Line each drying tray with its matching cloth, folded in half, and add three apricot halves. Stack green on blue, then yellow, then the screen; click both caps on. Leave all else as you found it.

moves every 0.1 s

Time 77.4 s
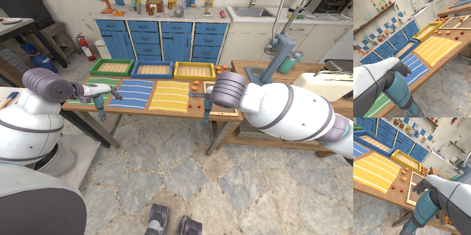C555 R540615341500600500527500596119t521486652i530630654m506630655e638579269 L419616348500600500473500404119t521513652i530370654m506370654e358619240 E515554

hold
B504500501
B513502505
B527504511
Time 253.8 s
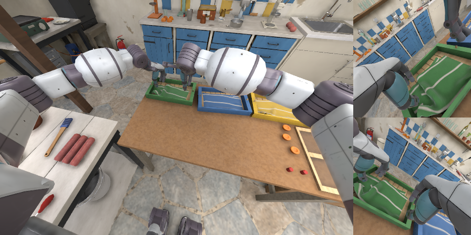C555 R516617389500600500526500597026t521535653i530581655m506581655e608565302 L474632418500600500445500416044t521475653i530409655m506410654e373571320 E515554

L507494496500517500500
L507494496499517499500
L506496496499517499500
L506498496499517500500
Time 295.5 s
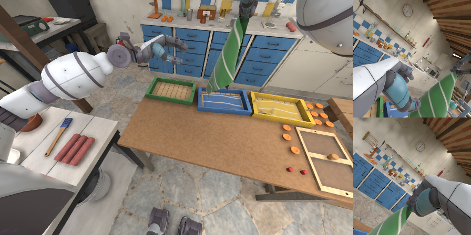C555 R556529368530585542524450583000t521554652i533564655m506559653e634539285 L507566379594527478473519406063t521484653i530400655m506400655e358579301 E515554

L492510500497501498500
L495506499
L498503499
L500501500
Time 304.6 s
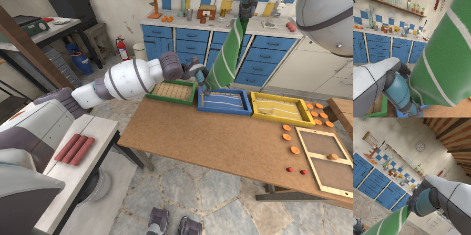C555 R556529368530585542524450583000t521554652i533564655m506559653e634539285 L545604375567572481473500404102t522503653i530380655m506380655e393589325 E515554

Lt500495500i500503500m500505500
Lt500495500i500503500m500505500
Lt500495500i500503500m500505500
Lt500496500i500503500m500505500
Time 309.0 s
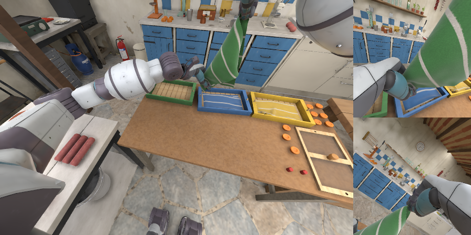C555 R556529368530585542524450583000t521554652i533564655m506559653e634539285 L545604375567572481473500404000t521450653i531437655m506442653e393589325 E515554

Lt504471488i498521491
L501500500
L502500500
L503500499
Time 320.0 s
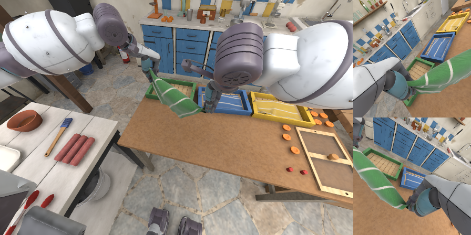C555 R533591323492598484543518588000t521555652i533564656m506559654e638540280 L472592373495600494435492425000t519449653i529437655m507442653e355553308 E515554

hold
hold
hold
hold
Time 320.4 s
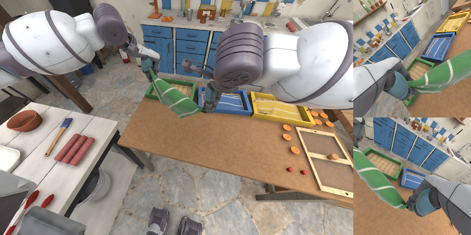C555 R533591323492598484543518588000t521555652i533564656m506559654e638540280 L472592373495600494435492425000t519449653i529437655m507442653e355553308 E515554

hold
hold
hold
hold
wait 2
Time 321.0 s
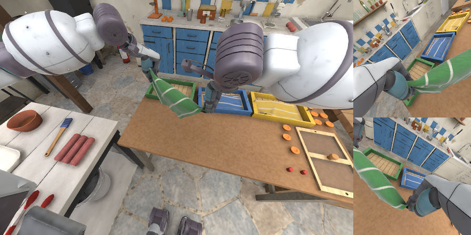C555 R533591323492598484543518588000t521555652i533564656m506559654e638540280 L472592373495600494435492425000t519449653i529437655m507442653e355553308 E515554

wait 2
R500501500
R500503500 L500502500
R500506499500500499500 L500505500
R500513499 L500513499
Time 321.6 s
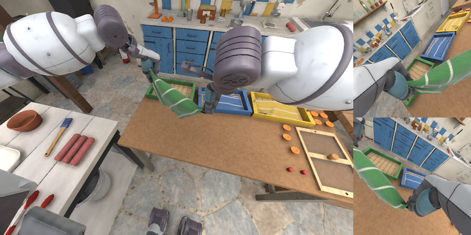C555 R533593323492598484543517588000t521555652i533564656m506559654e638540280 L472593373495600494435492425000t519449653i529437655m507442653e355553308 E515554

R499521499501500499500 L499521499
R499528499e499514500 L499528498
R499530499501500499500e498514501 L499530498501500499500
R500531499502500499500e498515500 L499531498
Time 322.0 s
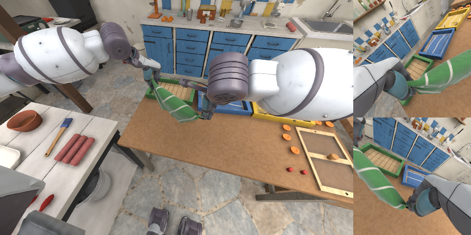C555 R533604322493599486543516589000t521555652i533564656m506559654e638545281 L472604372495600494435493425000t519449653i529437655m507442653e354556306 E515554

R500531498 L499530498501500499500
R500529499502500499500 L500528499502500499500
R501526501502500499500 L502526500
R503520504503500499500 L503520504502500498500
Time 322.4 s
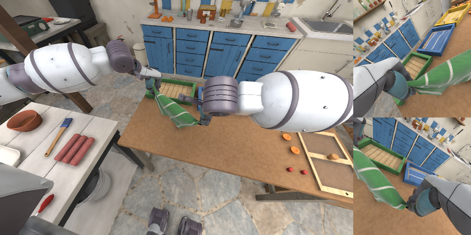C555 R533615322495599488543513589000t521555652i533564656m506559654e637552280 L472615372497600496434495425000t519449653i529437655m507442653e354560304 E515554

R506514506503500498500 L505514507503500498500e501503501
R508509508503500498500e503500497 L507509509503500498500
R509507509503500498500 L509506509503501498500
R510503512503500499500 L510504511503500497500
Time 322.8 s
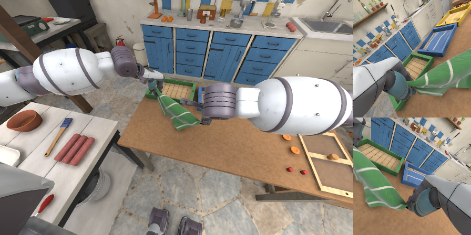C555 R536619326497600492544508590000t521555652i533564656m506559654e638554279 L476618376500600500434500425000t519449653i529437655m507442653e355561305 E515554

R510503512503500499500 L510503513
R511501513503500499500 L510502514502500498500
R511502513503500499500 L511501513502500498500
R511501513502501499500 L511502513503500498500
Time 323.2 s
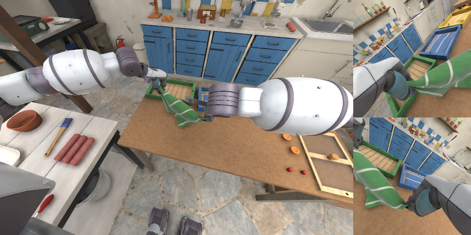C555 R540619331498600496544504590000t521554652i533564655m506559654e640554276 L480619381503600502434504425000t519449653i529437655m507442653e358564308 E515554

R511501513502500499500e503495496 L510501513
R511501513503500499500 L510502513502500499500
R511501513503500499500 L510502513502500498500
R511504512503500500500 L510504512502500498500
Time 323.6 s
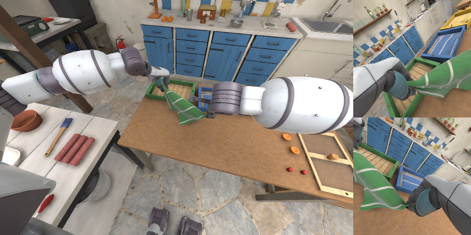C555 R545620337500600499544501590000t521554652i533564655m506559654e642553275 L484620387505600505434507425000t519449653i529437655m507442653e362566311 E515554

R510505512503500500500 L510504511502500498500
R510509510503500501500 L509506511502500499500
R509510510503500501500 L509507510502500499500
R510511509503500502500 L508508510502500498500
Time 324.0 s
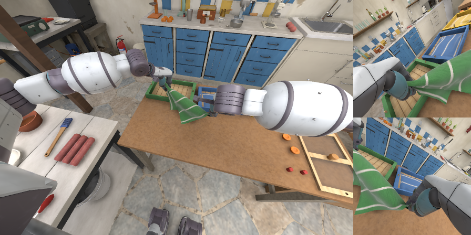C555 R549623341499600503544498590000t521554652i533564655m506559654e644555271 L488623391506600507434510425000t519449653i529437655m507442653e365569314 E515554

R509511510503500502500 L508508510502500498500
R509512509503500502500e506504491 L508508510502500499500
R508512510504500502500e505504492 L508508509502500499500
R509511510504500502500 L508509510502500499500
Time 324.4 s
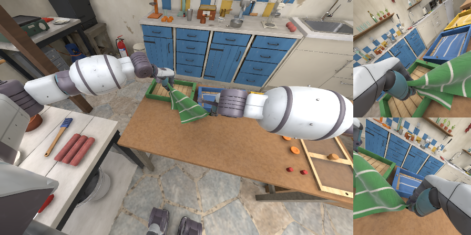C555 R552628345496600507544495590000t521554652i533564655m506559654e646557268 L491626395508599510435513425000t519449653i529437655m507442653e368572315 E515554

R509511509504500502500 L508508510502500498500
R509511509503500502500 L508508510
R509512509503500502500 L508508510502500499500e507503505
R509511509503500502500 L508507509502500499500
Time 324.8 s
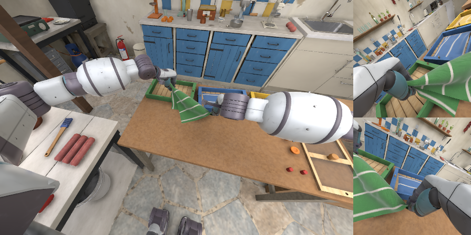C555 R555633349493599511544493590000t521554652i533564655m506559654e648559265 L495629399510599512435515426000t519449653i529437655m507442653e371575317 E515554

R508509508503500502500 L506506508
R505506506 L505505505501500499500
R503504503 L503503503
R501502501501500500500 L501501502
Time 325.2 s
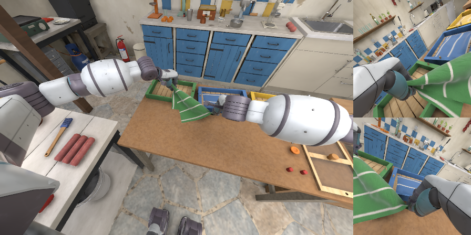C555 R557635351492599513544492589000t521554652i533564655m506559654e649561262 L497631401511599513435517426000t519449653i529437655m507442653e373576318 E515554

R500500500
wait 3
Lt505474489i500520491m500506497
Lt504486494i500509496m499497499
Lt502508499i501490500m499484502
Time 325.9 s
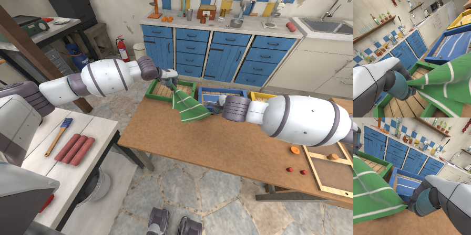C555 R557635351492599514544491589000t521554652i533564655m506559654e649561262 L497631401511599513435517426000t520449652i530437655m506442653e374576318 E515554

Lt502520502i500477501m499472504
Lt504522502i500473500m499471504
Lt501521501m501483499
Lt500511500i500492499m501493498
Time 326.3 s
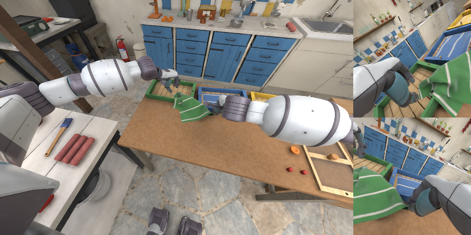C555 R557635351492599514544491589000t521554652i533564655m506559654e649561262 L497631402511599513435517426039t522470654i529410655m505411656e373576318 E515554

hold
Lt499501500
hold
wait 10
L500499499
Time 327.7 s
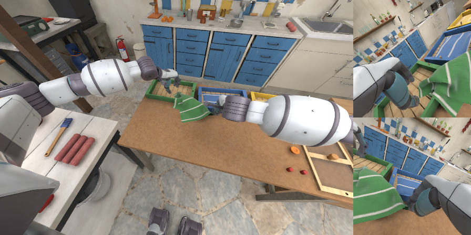C555 R557635351492599514544491589000t521554652i533564655m506559654e649561262 L497631401511599513435517426046t521476654i530409655m506409654e373576318 E515554

R500500500500499501500 L500497499499499500500
R501500500500497501500 L500491497499497501500
R502500500500495502500 L500485495498495501500
R502501500499492502500e507493491 L501479492497493502500
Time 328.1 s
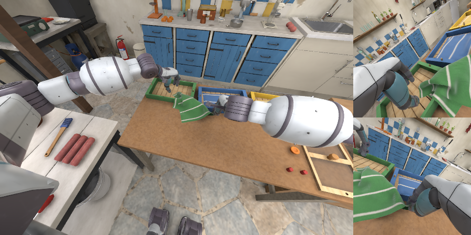C555 R558635351490599513540492591000t521554652i533564655m506559654e650561261 L496627400510599511439515422046t521476654i530409655m506409654e373575319 E515554

R502501500499491503500 L501477490496491502500
R502500500499490503500 L502478488496490503500
R502500500499490503500 L503482485497489502500
R503500501499490503500 L506490479497487502500
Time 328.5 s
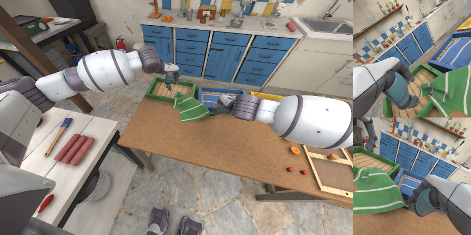C555 R558635351485598510527495596000t521555652i533564655m506559654e653558256 L497618394506600508450510414046t521476654i530409655m506409654e375573320 E515554

R502500501499490503500 L509499473497485502500
R502500501499490503500 L511505469497484502500e512508506
R503500501499490503500 L512508466497484501500e514509507
R502501501499490504500e505491492 L513509465497484501500
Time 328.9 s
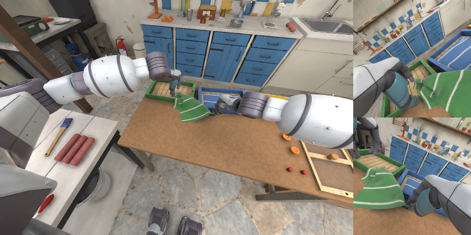C555 R559635352480598506513497599000t520555652i533563655m506559654e655556252 L501620382503600505470506405046t521476654i530409655m506409654e379576322 E515554

R502501501499489504500 L513510465497483501500
R503500501499489503500 L513508466497483502500
R503501500499490503500 L513511465497484502500
R502501500499491503500 L513511468497485502500
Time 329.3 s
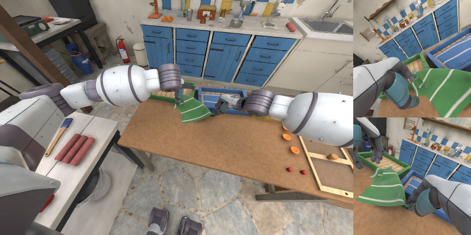C555 R559636352476597501499499600000t520555652i533563655m506560654e656553250 L505624368501600502493502400046t521476654i530409655m506409654e387583325 E515554

R501500501499492503500 L512512472498486501500
R501500501499493502500 L511515478498489501500
R501500501500495501500 L511517483499492501500
R500500500500497501500 L510518488499494501500e517512503
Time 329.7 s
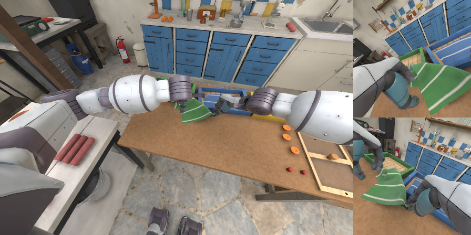C555 R559636352474596498490499599000t520555652i533563655m506560654e657551250 L510630360501600500508500400046t521476654i530409655m506409654e396590326 E515554

R500500500500498501500 L510519489499495501500
R500500500500498501500 L510518490500495500500
R501500500500498500500 L510518491500495500500
R501500500499498500500 L508516492500496500500
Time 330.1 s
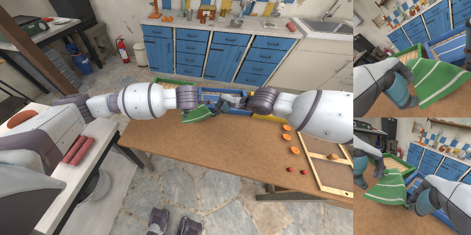C555 R559636351473596497488500599000t520555652i533563655m506560654e657551249 L513637356501600500515500401046t521476654i530409655m506409654e401595326 E515554

L507513493500497501500
R500500501500499501500 L504508495500498500500
L503504498
hold
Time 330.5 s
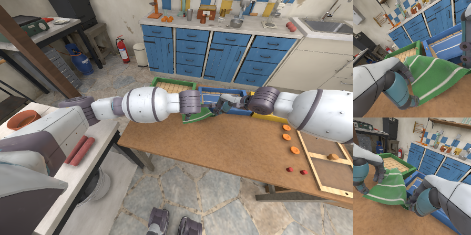C555 R559636352472596496486500599000t520555652i533563655m506560654e657550250 L515640354501600500517500401046t521476654i530409655m506409654e404598326 E515554

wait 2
L500501500
L502502500
L504504500
L507505500500501501500
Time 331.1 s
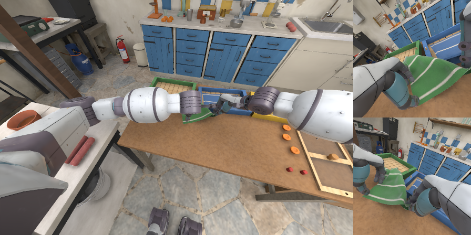C555 R559636352472596496486500599000t520555652i533563655m506560654e657550250 L516641354501600500517500401046t521476654i530409655m506409654e405599326 E515554

L507506500
L507506501e507500503
L505506500
L503505500
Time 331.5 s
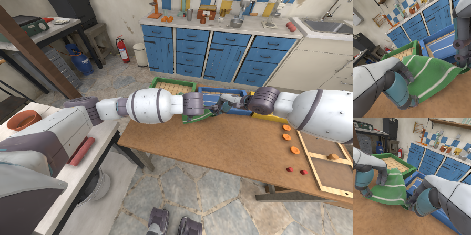C555 R559636352472596496486500599000t520555652i533563655m506560654e657550249 L518643355500600500516500401046t521476654i530409655m506409654e408599326 E515554

L501505500
L500506500
L500505500
L500503500
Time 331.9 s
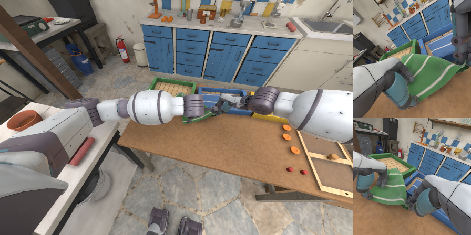C555 R559636352472596496486500599000t520555652i533563655m506560654e657550250 L519645354500600500516500401046t521476654i530409655m506409654e408600326 E515554

hold
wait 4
L500501500
L500502500
L500503500
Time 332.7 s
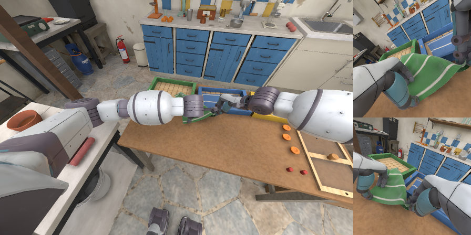C555 R559636352472596496486500599000t520555652i533563655m506560654e657550249 L519646355500600500516500401046t521476654i530409655m506409654e408601326 E515554

hold
L500503500
hold
L500502500
Lt501500499
hold
R500500500
Li501500500
Lt500500501m500499501
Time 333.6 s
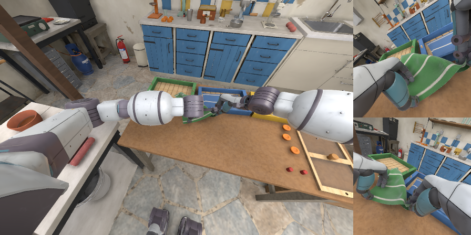C555 R559636352472596496486500599000t520555652i533563655m506560654e657550250 L519646355500600500516500401046t522476653i530409654m506409654e408601326 E515554

Li500501500m500501500
Lt500496500i500504500m500504500
Lt500495500m500505500
Lt500495500i500505500
Lt500496500i500505500m500505500
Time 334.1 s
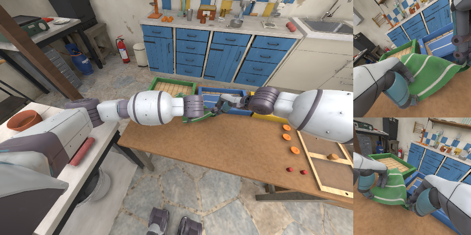C555 R559636352472596496486500599000t520555652i533563655m506560654e657550250 L519646355500600500516500401039t522472653i530412655m506414654e408601326 E515554

Lt500495500i500505500m500505500
Lt500495500i500506500m500505500
Lt500495500i500506500m500505500
L500503499t500495500i500507499m500505500
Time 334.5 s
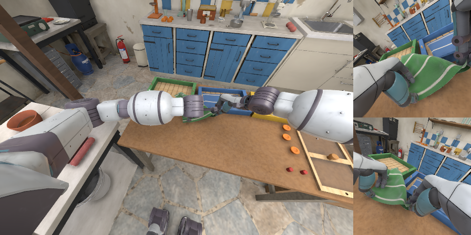C555 R559636352472596496486500599000t520555652i533563655m506560654e657550249 L519646355500600501516501401029t522467653i530414656m506421654e408601326 E515554

Lt500495500i500509499m500505500
Lt500495500m500505500
L500502499t500495500i500506500m500505500
Lt500495500i500505500m500505500
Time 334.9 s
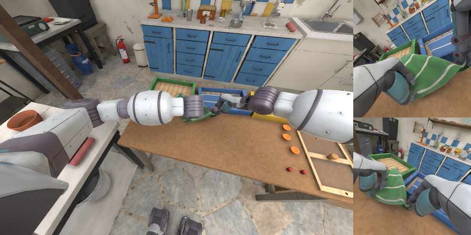C555 R559636352472596496486500599000t520555652i533563655m506560654e657550250 L519646355500600500516500401017t522462654i530423655m506427654e408601326 E515554

Lt500494500i500505500m500505500
L499502501t500493499i500506500m500505500
Lt500498499i500506500m500505500
Li500507500m500505500
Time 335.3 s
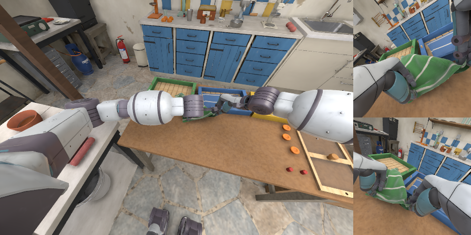C555 R559636352472596496486500599000t520555652i533563655m506560654e657550250 L519646355500600500516500401007t522459653i530429655m506433655e408601326 E515554

Li500507500m500505500
Li500508499m500505500
Li500509498m500504500
Lt501489497i499510496m500503498
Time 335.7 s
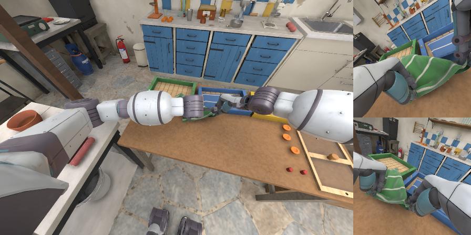C555 R559636352472596496486500599000t520555652i533563655m506560654e657550249 L518646355500600500516500401001t522459653i530437655m506439655e408601325 E515554

Lt502478493i499514494m500506496
L500502500t503471489i499517492m501508495
Lt503473490
L500502500
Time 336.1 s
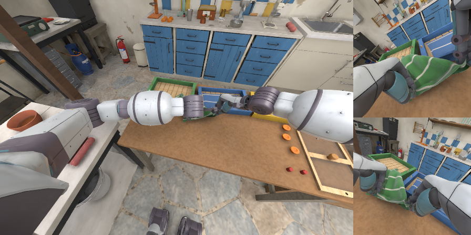C555 R559636352472596496486500599000t520555652i533563655m506560654e657550250 L519646355500600500516500401000t521455652i527438654m507441653e408601326 E515554

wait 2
Li502518492m500507497
hold
Lt504473490
hold
Li503519492
hold
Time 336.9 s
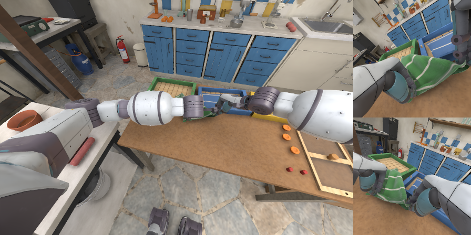C555 R559636352472596496486500599000t520555652i533563655m506560654e657550250 L519646355500600500516500401000t521454652i529438654m506441653e408601326 E515554

Lm501507496
hold
Lt504474490
Lm500508496
